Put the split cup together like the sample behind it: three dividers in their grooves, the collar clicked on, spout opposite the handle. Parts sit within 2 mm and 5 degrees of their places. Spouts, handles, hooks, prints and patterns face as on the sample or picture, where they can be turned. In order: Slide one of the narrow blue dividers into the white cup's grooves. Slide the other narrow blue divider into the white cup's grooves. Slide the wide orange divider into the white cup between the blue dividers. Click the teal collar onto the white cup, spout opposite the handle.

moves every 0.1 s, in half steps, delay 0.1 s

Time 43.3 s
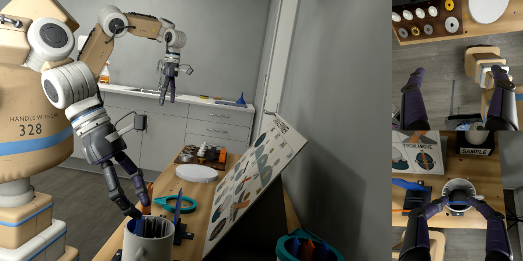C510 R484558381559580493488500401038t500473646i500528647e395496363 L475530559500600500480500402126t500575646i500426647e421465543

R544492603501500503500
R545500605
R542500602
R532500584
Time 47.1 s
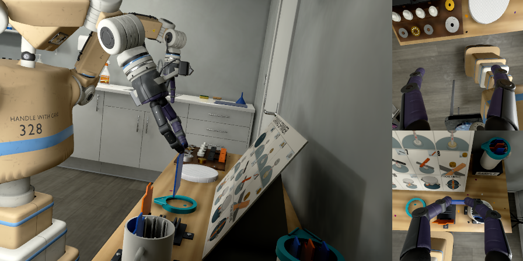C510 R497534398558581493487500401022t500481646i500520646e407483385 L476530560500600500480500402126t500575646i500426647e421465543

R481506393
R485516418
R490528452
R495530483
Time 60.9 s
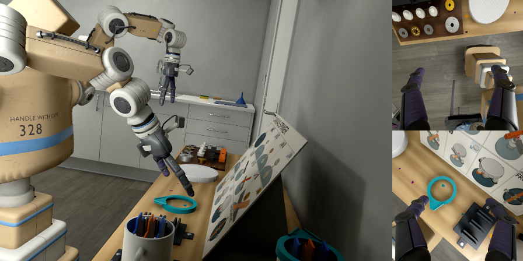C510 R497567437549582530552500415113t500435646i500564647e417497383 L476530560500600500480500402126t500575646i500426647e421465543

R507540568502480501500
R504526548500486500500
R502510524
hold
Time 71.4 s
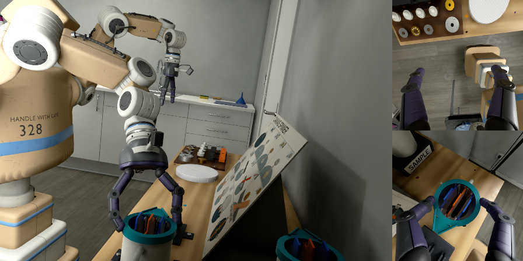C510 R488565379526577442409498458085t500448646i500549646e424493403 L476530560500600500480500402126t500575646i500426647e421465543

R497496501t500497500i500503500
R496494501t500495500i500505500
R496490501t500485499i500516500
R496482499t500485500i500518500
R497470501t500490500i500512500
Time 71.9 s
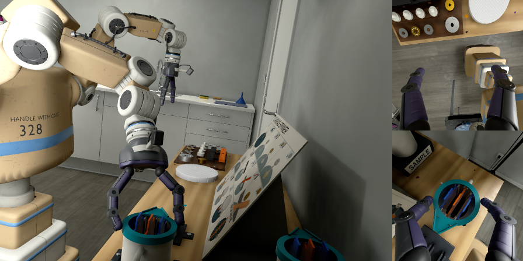C510 R488565379525577442409498458098t500441646i500556646e423493403 L476530560500600500480500402126t500575646i500426647e420465543

R490452511t500498501i500503500e486470522
R479434522e477456530
R472424532e470450536
R468424537t500501500e469454540
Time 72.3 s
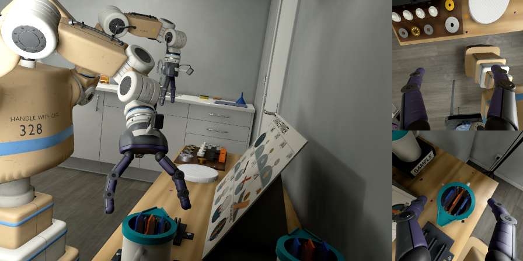C510 R487556381526577442409498458120t500431646i500568646e420487406 L476530560500600500480500402126t500575646i500426647e420465543

R473438533e473466535
R479458522e482478527
R488480511
hold
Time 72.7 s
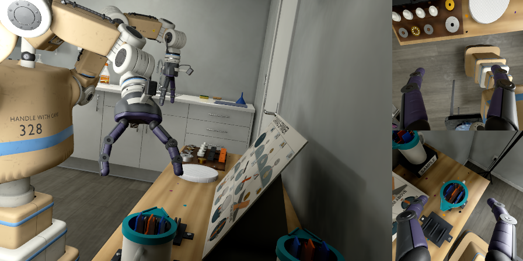C510 R482544388526577442409498458118t500432646i500567647e414479412 L476530560500600500480500402126t500575646i500426647e421465543

hold
R498498499
hold
hold
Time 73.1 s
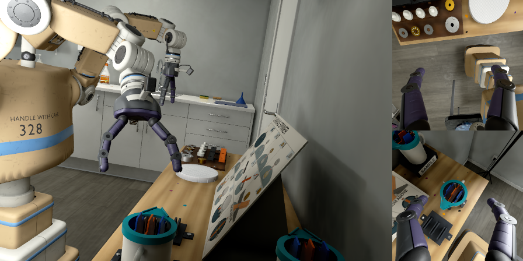C510 R482543388525577442409498458118t500433646i500567647e414478413 L476530560500600500480500402126t500575646i500426647e421465543

hold
hold
hold
hold
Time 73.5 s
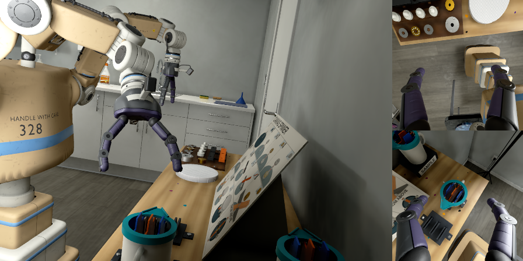C510 R482543388525577442409498458118t500433646i500567647e414478413 L476530560500600500480500402126t500575646i500426647e421465543

done
